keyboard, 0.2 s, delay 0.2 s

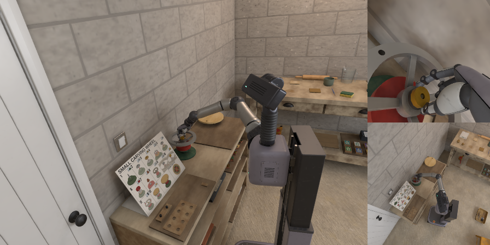R -102 838 1363, -4 100 -2, -89 -2 45, 4, tips -1 28 105, 29 53 106, 5 37 59, -8 35 52. Base. Camera 976, -5 47 88, 99 11 0

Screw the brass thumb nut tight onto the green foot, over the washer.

> x4 thumb 1 1 -1 index -1 0 -1
